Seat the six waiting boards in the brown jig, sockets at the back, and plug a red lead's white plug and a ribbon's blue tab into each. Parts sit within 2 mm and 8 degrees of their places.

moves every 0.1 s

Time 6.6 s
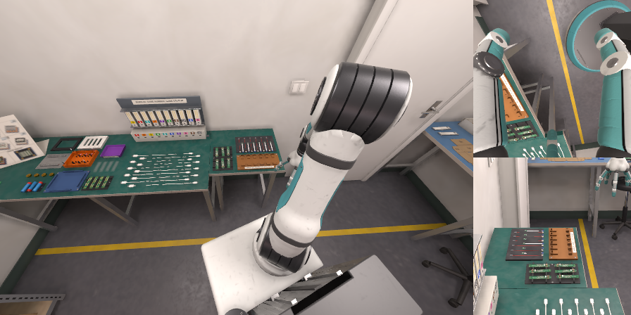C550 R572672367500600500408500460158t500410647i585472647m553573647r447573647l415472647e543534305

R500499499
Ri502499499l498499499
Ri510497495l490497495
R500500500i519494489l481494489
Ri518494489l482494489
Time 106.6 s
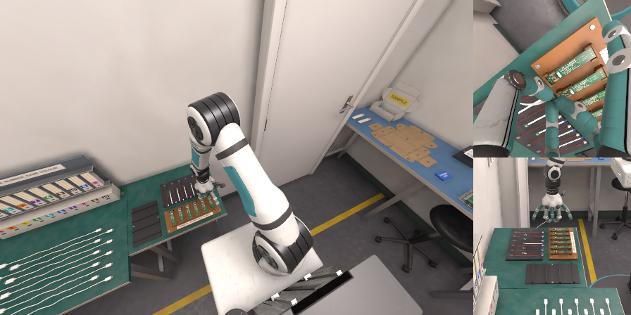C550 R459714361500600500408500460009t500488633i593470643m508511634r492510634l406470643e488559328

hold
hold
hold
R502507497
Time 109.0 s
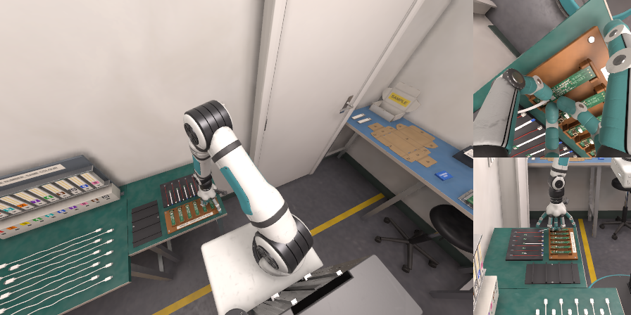C550 R461726357500600500408500460013t500485633i597469641m509512634r491512634l403469641e483567332

Ri515495490r498503499l487496491
Ri511496491l489496492
Ri507498494l492497494
Rl495498496
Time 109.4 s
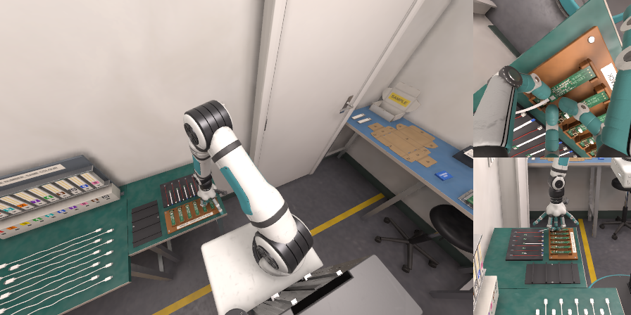C550 R461726357500600500408500460018t500483633i610464631m510514633r490514633l389464631e483567332

Ri503499498
hold
hold
R501492499l499500499
R501484500
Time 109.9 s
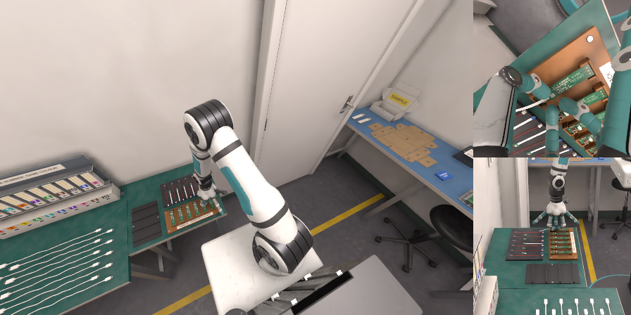C550 R461724356500600500408500460018t500483632i613463629m510514633r490514633l388464630e484566331

R500476501
R497472506
R484479524
R471490543
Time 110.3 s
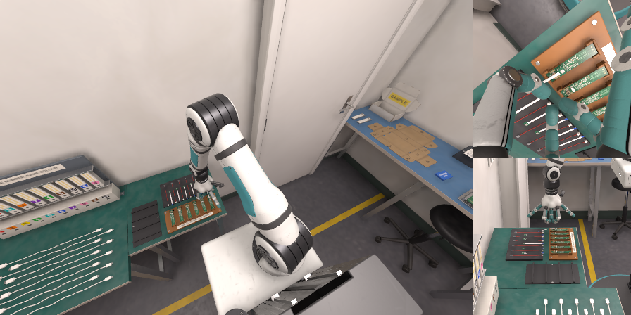C550 R456714365500600500408500460019t500483632i613463629m510514633r490514633l387464629e487560329

R465498552
R465501553
R468505549
R472510542501500501500
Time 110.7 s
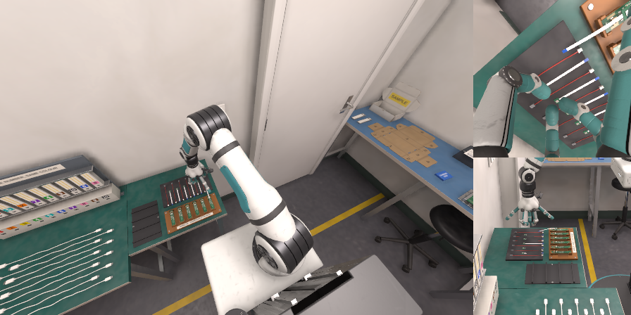C550 R441716387501600499408500460019t500483632i613463629m510514633r490514633l387464629e483573336

R483520525
R494526509
R500517501
R501505499
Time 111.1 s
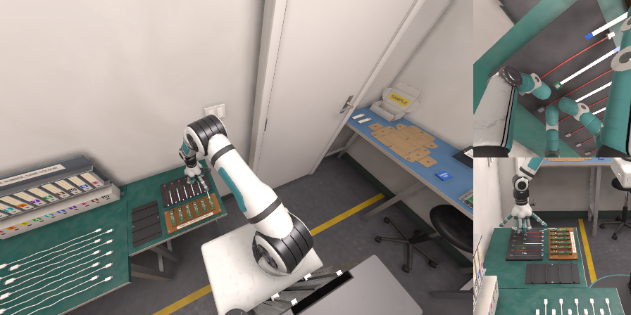C550 R437725391500600500408500460019t500483632i613463629m510514633r490514633l387464629e480584340

R501499499
hold
hold
hold
R502503497
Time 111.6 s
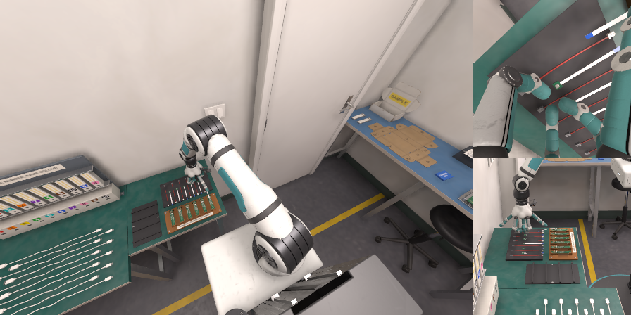C550 R437725391500600500408500460019t500483632i613463629m510514633r490514633l387464629e479584340

R502507495500499500500
R503508494
R503508495500499500500
R502506497
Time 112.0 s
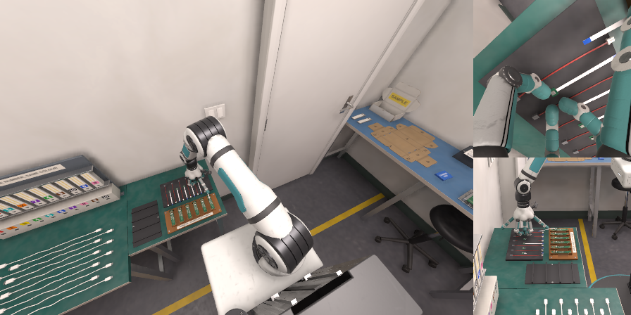C550 R438728389500600500409500459019t500483632i613463629m510514633r490514633l387464629e479585341

R501504499
R501503499
R501502499
R501501500
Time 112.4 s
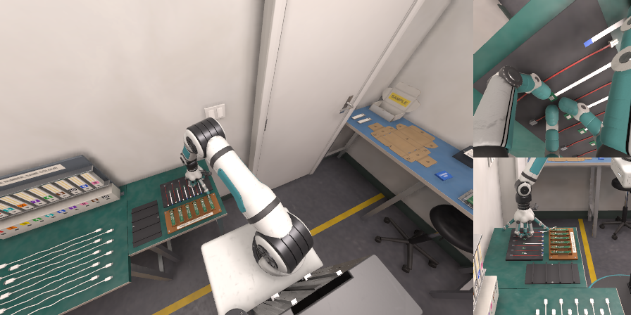C550 R438730389500600500409500458018t500483632i613463629m510514633r490514633l387464629e478587341

hold
Rt500503500m498497500r502497500
Rt500505500m497496500r503496500
Rm497496500
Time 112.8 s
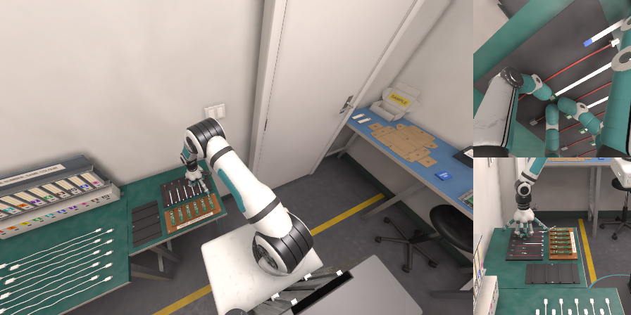C550 R438730389500600500409500458015t500485632i613463629m509513632r491513632l387464629e478587341

Rt500505500m497496500r503496500
Rt500503500m499498500r503496500
R502500499t500502499m499498499r501498499l501500501
Rt500505497i497501503m497496497r503496497l505501505
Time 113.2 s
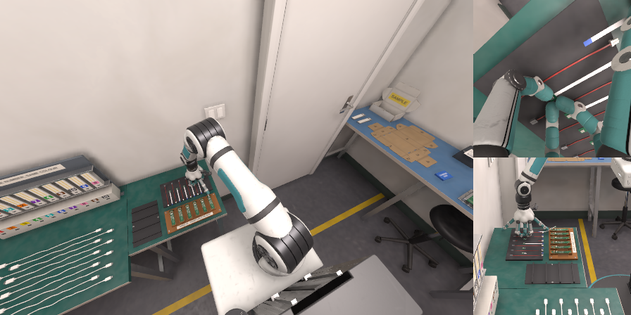C550 R438730389500600500409500458009t500488634i613463629m508510634r493511634l387464629e478587341

Ri494502505l506502505
Ri493502506l506502505
Ri494502505l506502505
Ri494502505l506502505
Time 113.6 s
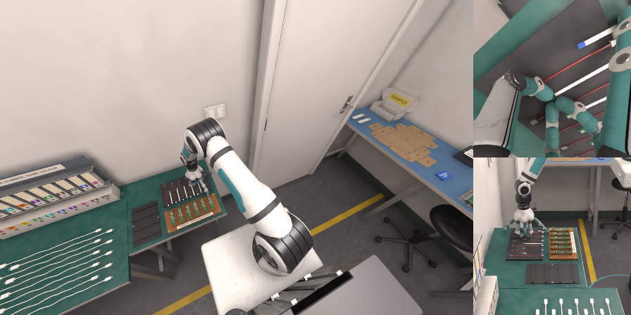C550 R438730389500600500409500458009t500488634i606466635m507510634r492511634l394466635e478587341

Ri494502504l506502505
Ri497501502
Ri498501501l501500501
Ri496501502
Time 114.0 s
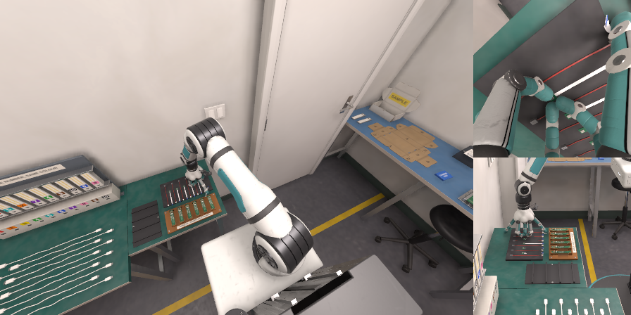C550 R438730389500600500409500458009t500488634i601467639m507510634r492511634l399467639e478587341

hold
R502499499i495502503
R501495499i494502503
R501487500
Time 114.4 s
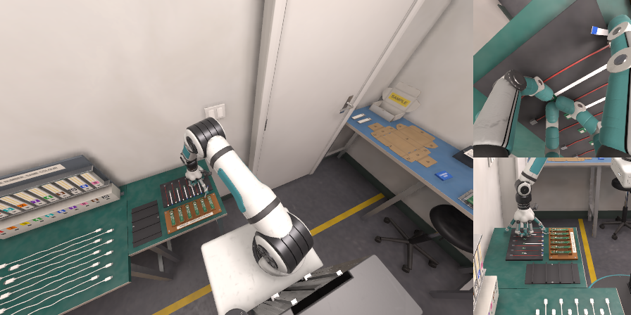C550 R438729389500600500409500458009t500488634i598469640m507510634r492511634l399467639e478586341

R501474500
R502466499
R502462498500503501500
R503465495500512500500
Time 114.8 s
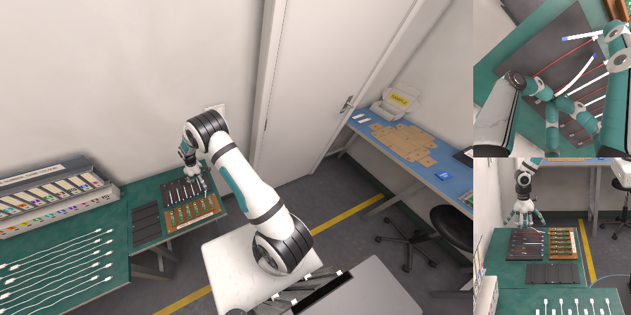C550 R438716389500600500408500460009t500488634i594470642m507510634r492511634l399467639e481576337

R505473489500528500500
R506482484499541500500
R507489482499547500500
R508494482500548500500
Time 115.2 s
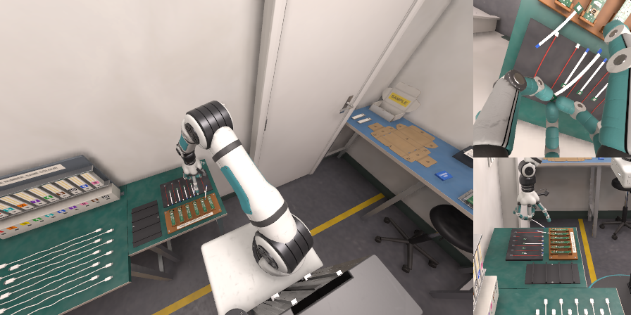C550 R440707383500600500401500515009t500488634i594470642m507510634r492511634l399467639e484567332

R508496482500549500500
R508496482499549500500
R507497482499548500500
R507498483500548500500
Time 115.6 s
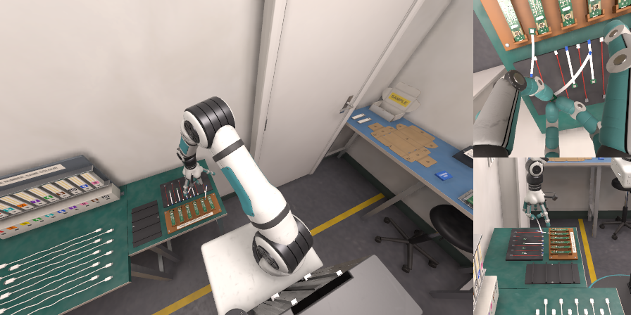C550 R443706375500600500438500578009t500488634i594470642m507510634r492510634l399467639e485563329

R507499483500549500500
R507499484500549500500
R506500485500549500500
R506501485500549501500
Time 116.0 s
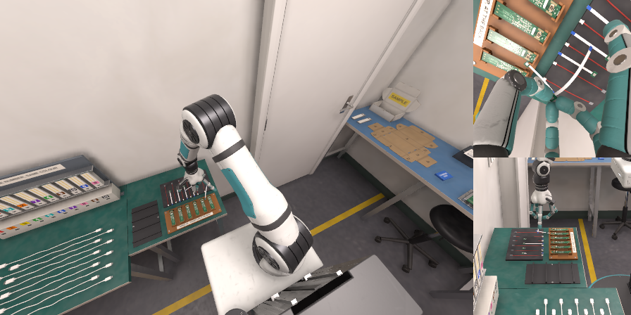C550 R445706368500600500508500600009t500488634i594470642m507510634r492510634l399467639e485560326

R506502485500549501500
R506502485500549500500
R506503485500549500500
R507508485500543500500
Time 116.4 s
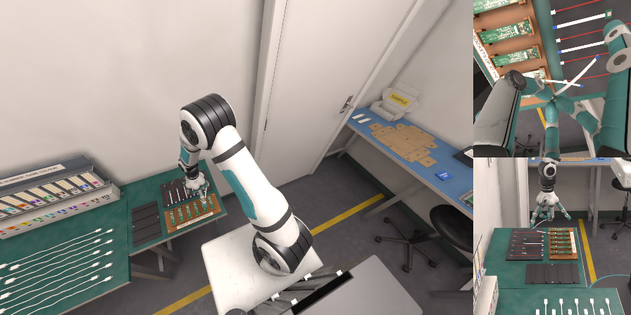C550 R448708361500600500575500567009t500488634i594470642m507510634r492510634l399467639e485558324

R507516486500530500500
R506518488500518500500
R504510494
R502502498500502501500
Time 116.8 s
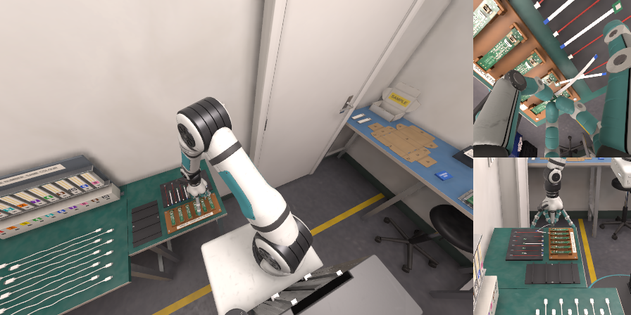C550 R450714357500600500592499540009t500488634i594470642m507510634r492510634l399467639e483560325

hold
hold
hold
hold
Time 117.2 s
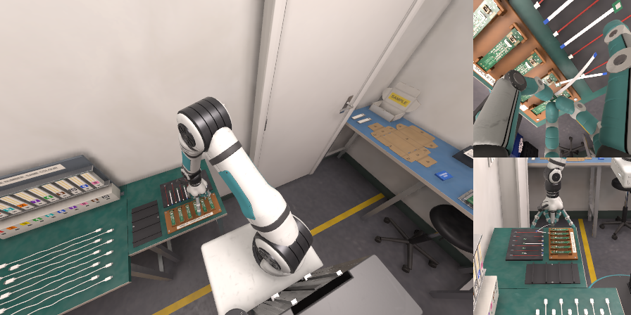C550 R450714357500600500592500540009t500488634i594470642m507510634r492510634l399467639e483560325

R503507497
R504515494
R504517493
R504514493
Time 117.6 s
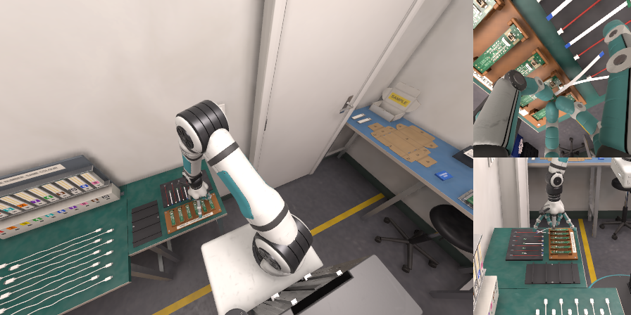C550 R450720355500600500592500540009t500488634i594470642m507510634r492510634l399467639e481564326

R505512492
R504511493
R503509495
R502506498
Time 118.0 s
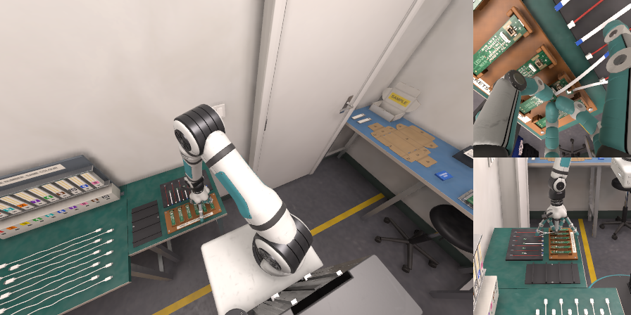C550 R452725352500600500592500540009t500488634i594470642m507510634r492510634l399467639e479567327

hold
hold
R501499499
hold
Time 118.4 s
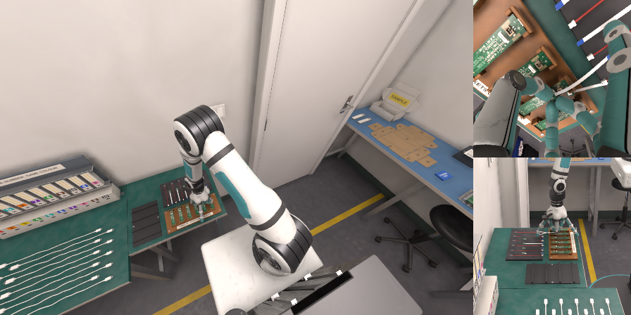C550 R452726352500600500592500540009t500488634i594470642m507510634r492510634l399467639e478567328

hold
hold
Rt500505496i499500501
Rt500502498m499498498r501498498
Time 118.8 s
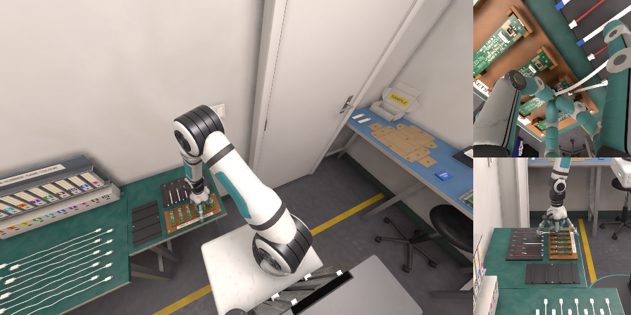C550 R452726352500600500592500540009t500488634i594470642m507510634r492510634l399467639e478568328

Rt500499500i500500499m500501500r500501500
Ri500500499
Rt500499500m501501500r499501500
Rt500497500i507498497m502502500r498502500l496499497
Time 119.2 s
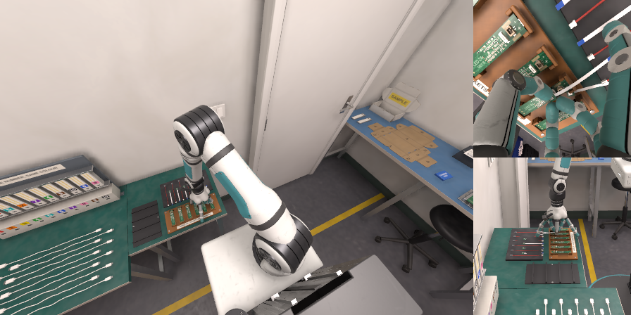C550 R452726352500600500592500540011t500487634i593470642m508511634r492511634l399467639e478568328

Rt500495499i513496492m503503499r497503499l492497493
Rt500496499m502503499r498502499
Rt500498499i510497493l493498494
Ri506498495l495499496
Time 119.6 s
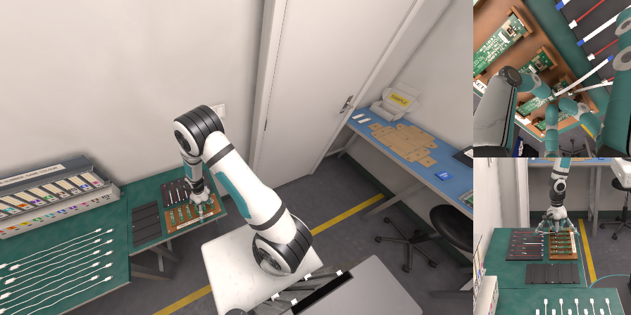C550 R452726352500600500592500540018t500482633i606466634m510514632r490513633l396466637e478568328

Ri505498496
Ri504499497l496499496
hold
Rl496498496
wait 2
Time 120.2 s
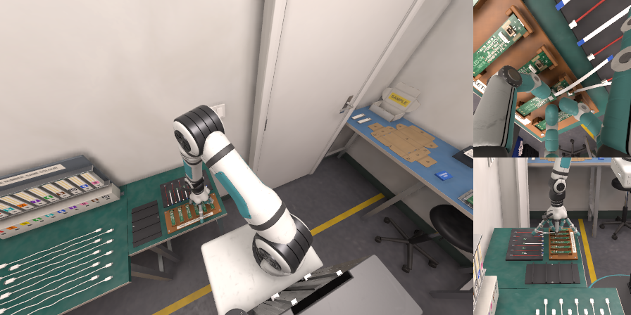C550 R452726352500600500592500540019t500482633i613464629m510514632r490513632l394465635e478568328

R501495500
R501489500
R501480500
R500473501
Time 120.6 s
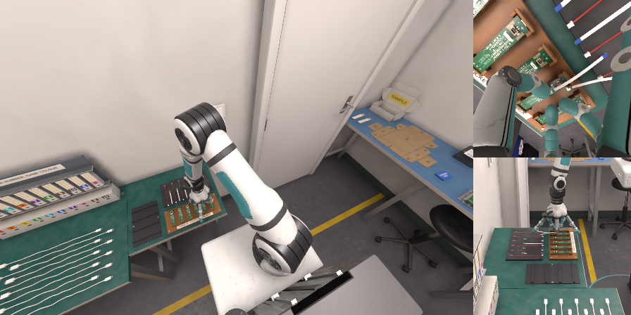C550 R452721352500600500592500540019t500482633i613464629m510514632r490513632l393465635e480564326

R491475513
R477485531
R468494544
R465499548
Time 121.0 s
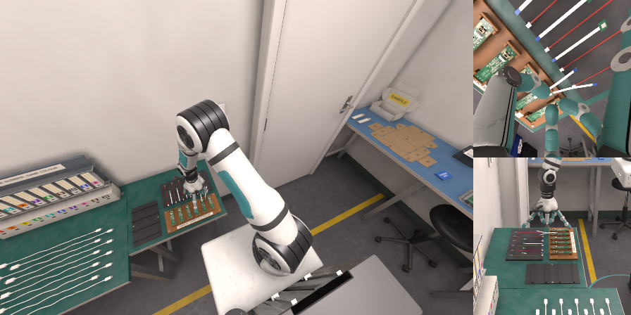C550 R442714365500600500592500540019t500482633i613464629m510514632r490513632l393465635e481564327

R467503546500499500500
R470509541
R479517528
R492524512
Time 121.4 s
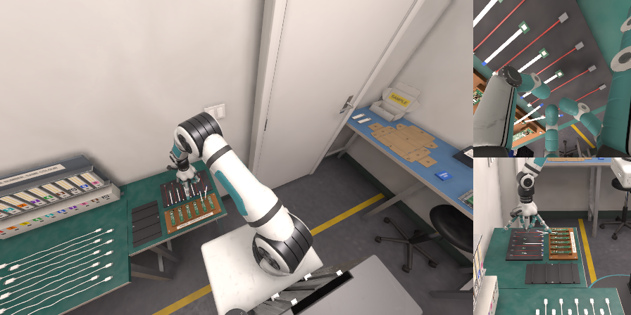C550 R429719382500600499591500541019t500482633i613464629m510514632r490513632l393465635e476579334

R500520502
R501509500
hold
R502499499
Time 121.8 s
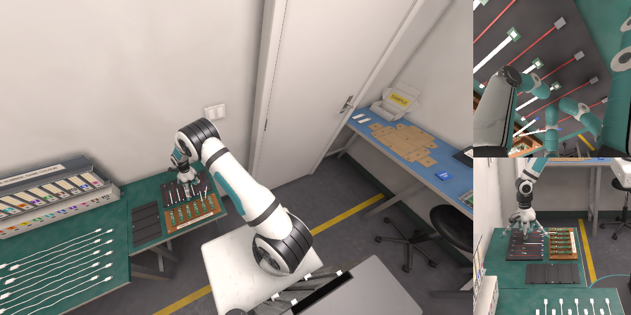C550 R429725383500600500591500541019t500482633i613464629m510514632r490513632l393465635e475583336

hold
R501501501500501500500
R500505503500502500500
R499509504500502500500
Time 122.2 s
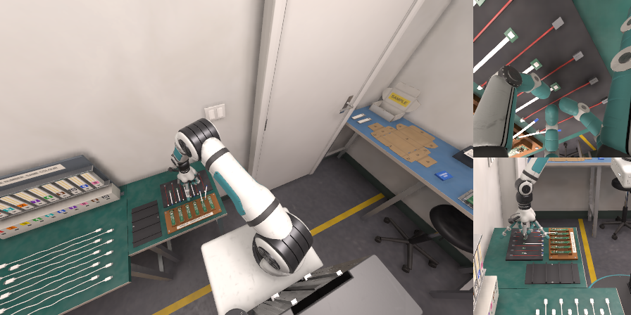C550 R429725383500600500592500540019t500482633i613464629m510514632r490513632l393465635e474584336

R499509504500502500500
R500507503500502500500
R500504501
R501503500
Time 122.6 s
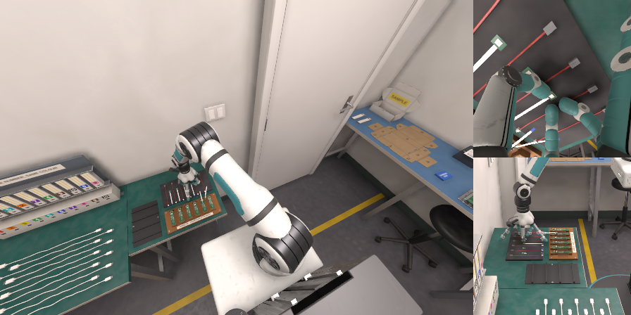C550 R428729385500600500593500537019t500482633i613464629m510514632r490513632l393465635e474588338

R501503499
hold
hold
Rt500502500m499499500r501499500l494498494
Rt500505500m497496500r503496500
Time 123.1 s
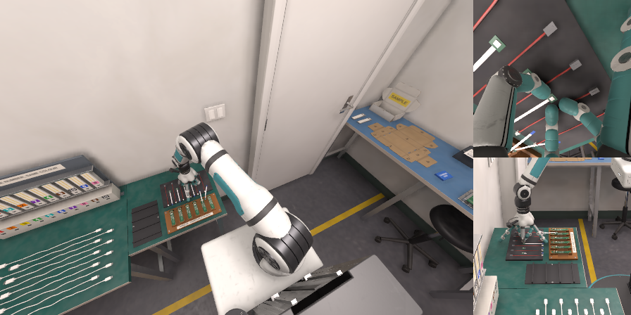C550 R428730385500600500593500537018t500483632i613464629m510514632r490513632l393465635e473589338

hold
Rt500505500m497496500r503496500
Rt500505500m497496500r503496500
Rt500501500m500499500r501499500
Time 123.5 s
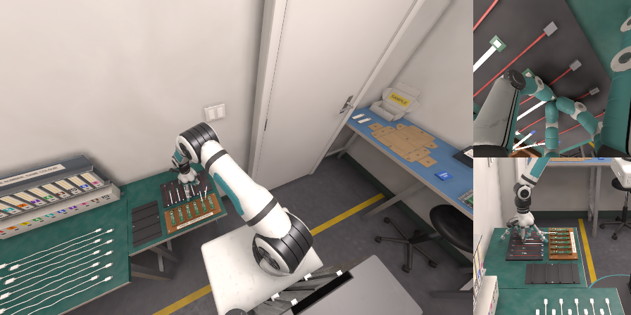C550 R428730385500600500593500537009t500488633i613464629m508511633r492510633l392464633e473589338

Rt500504497i498500501m498497497r503497497l497499497
Rt500505496i495501504m497496496r503496496l500501500
Ri494502505m497496497l503501502
Ri494502505l503501503
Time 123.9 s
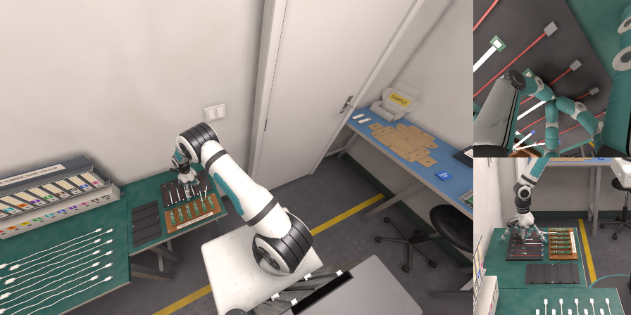C550 R428730385500600500593500537009t500488633i608465633m508511633r492510633l395466636e473589338

Ri494502505l502501501
Ri494502505
Ri494502504l501500501
R502500500l505502503
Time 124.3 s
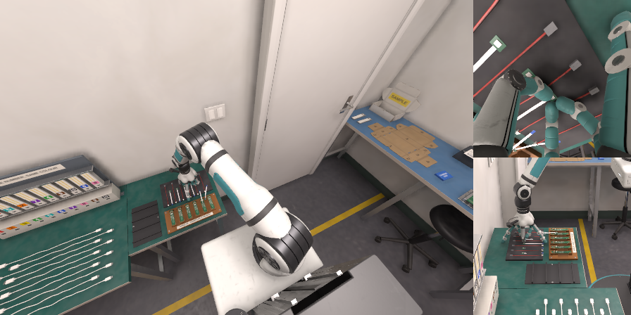C550 R428730385500600500593500537009t500488633i600468639m508511633r492510633l397467638e473589338

R502496500
R502489500i496501502l503501502
R501477500i495501503l504501502
R501467499
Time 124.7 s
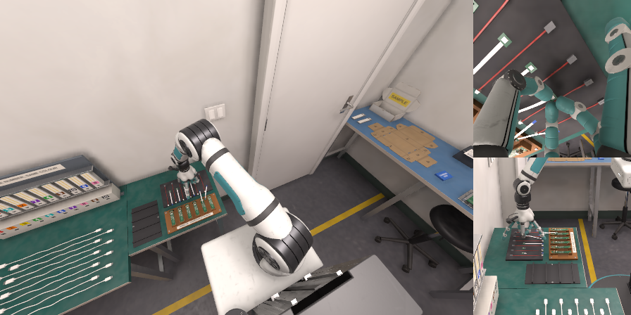C550 R428725385500600500593500537009t500488633i596469641m508511633r492510633l402469641e475585337

R501462498500497500500
R502463496500491500500i498501501l503501501
R504471490500475500500
R506480485500460500500
